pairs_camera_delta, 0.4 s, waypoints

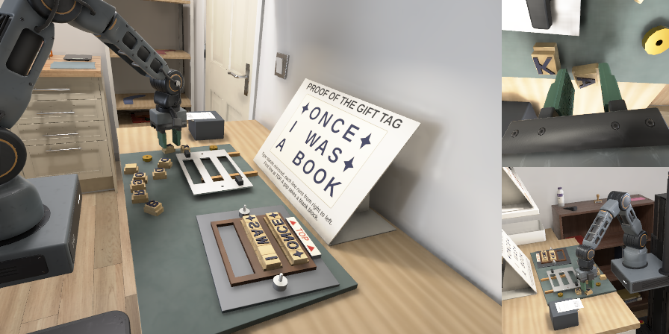R -254 -79 939, -8 89 45, -79 22 -58, 34. Base. Camera 421, 8 -89 -45

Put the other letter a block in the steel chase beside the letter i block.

position x=-1 y=+11 z=+6 rotation rx=-0.4 ry=+0.3 rz=+0.4 grip=-16 | base forward=+1 left=+0 turn_left=+0.0
